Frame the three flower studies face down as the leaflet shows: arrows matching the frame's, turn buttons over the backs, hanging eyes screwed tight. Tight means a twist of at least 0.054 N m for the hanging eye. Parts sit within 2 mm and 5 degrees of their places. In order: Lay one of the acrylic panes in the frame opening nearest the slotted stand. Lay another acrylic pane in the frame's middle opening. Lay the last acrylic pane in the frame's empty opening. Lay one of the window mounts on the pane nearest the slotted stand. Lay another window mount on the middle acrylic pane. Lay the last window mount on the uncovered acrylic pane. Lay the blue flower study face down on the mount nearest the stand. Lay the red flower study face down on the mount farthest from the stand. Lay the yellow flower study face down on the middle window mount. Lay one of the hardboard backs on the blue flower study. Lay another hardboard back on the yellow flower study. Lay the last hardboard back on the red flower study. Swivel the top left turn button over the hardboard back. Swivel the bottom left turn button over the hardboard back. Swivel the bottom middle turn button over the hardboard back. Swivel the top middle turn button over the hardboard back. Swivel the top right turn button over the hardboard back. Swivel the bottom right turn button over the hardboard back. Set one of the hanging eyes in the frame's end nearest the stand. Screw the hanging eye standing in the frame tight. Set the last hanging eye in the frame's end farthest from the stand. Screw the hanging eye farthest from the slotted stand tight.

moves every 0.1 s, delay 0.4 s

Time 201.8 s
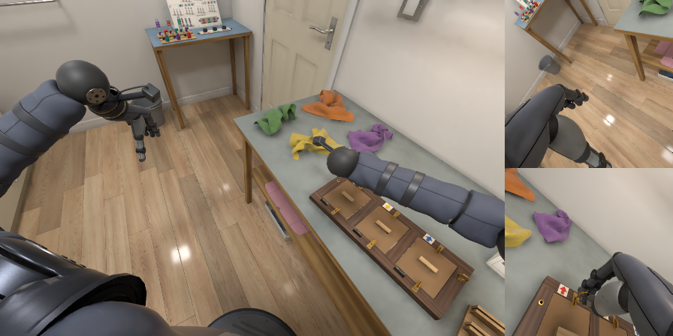C549 R585632356525596513582472550000t515542624i523549625m505553625r490543556l478542551e606579274 L430600357501599484506484401096t515512623i521394624m504394625r487393622l472396602e377577290

R501499498
hold
hold
hold
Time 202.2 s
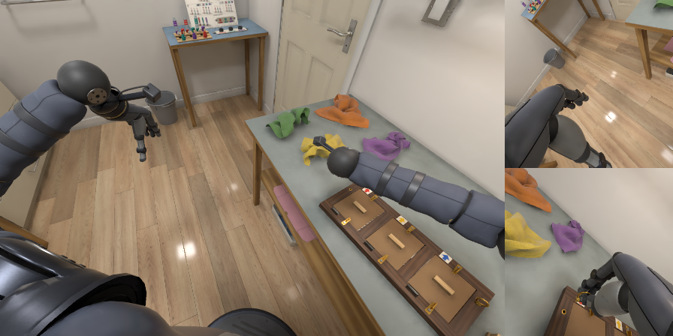C549 R586632356525596513582472550000t515541624i523549625m505553625r490543556l478542551e606579277 L431600358501599484506484401096t515512623i521394624m504394625r487393622l472396602e376577289

hold
R500513500498508499500
R499525502495516497500
R498525502495513497500
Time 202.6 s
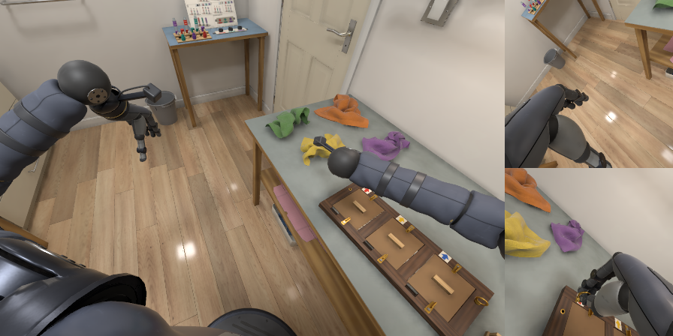C549 R586632356525596513582472550000t515541624i523549625m505553625r490543556l478542551e606579277 L431600358501599484506484401096t515512623i521394624m504394625r487393622l472396602e376577289

R499515501498506499500
R500507499500502500500
hold
hold
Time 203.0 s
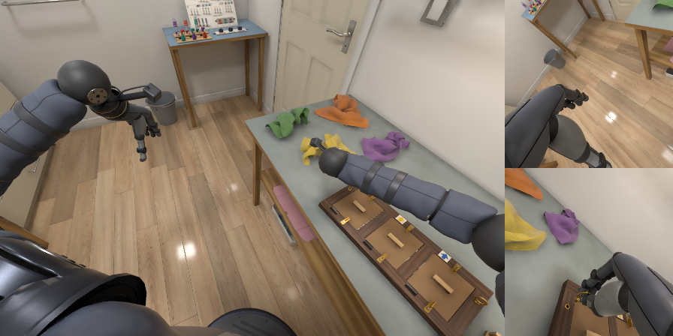C549 R585638356529596505587472540000t515541624i523549625m505553625r490543556l478542551e600582280 L431599358501599485506485401096t515512623i521394624m504394625r487393622l472396602e376577290

R500500500
R500501500500500499500
R500503500500501498500
R500505500500502497500
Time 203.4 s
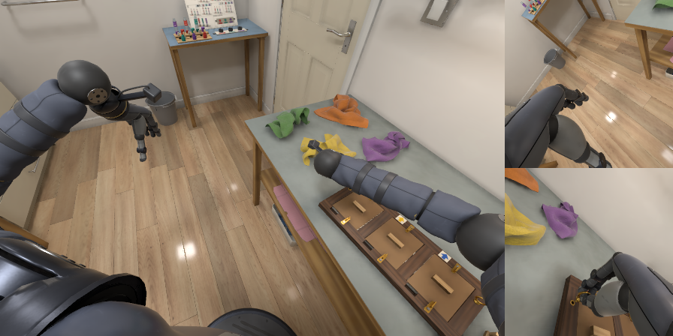C549 R585641356529596503589472537000t515541624i523549625m505553625r490543556l478542551e596584282 L431599358501599485506485401096t515512623i521394624m504394625r487393622l472396602e376577290

R500505500500501497500
R500504500
R500503500
R500504500
